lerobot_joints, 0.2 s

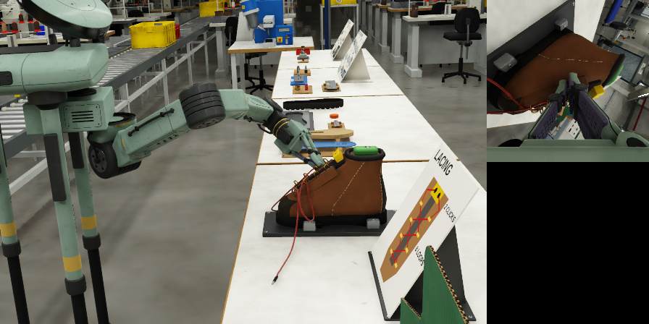R joints 46 118 -97 115 -119 109 5, 771 -101 148, 45 -77 -45, 59 -12 80, 3. Torso joints 618. Base. Camera 463 -1659 647, 7 95 -29, 100 -8 -5
{"j1.pos": 46.5, "j2.pos": 117.8, "j3.pos": -96.9, "j4.pos": 114.6, "j5.pos": -119.3, "j6.pos": 108.9, "j7.pos": 4.7, "grip.pos": 2, "t1.pos": 618.1, "forward.pos": 0.0, "left.pos": 0.0, "turn_left.pos": 0.0}

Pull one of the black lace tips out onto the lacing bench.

{"j1.pos": 46.4, "j2.pos": 117.6, "j3.pos": -96.8, "j4.pos": 114.7, "j5.pos": -118.8, "j6.pos": 109.1, "j7.pos": 5.1, "grip.pos": 0, "t1.pos": 618.0, "forward.pos": -0.1, "left.pos": 0.2, "turn_left.pos": 0.0}
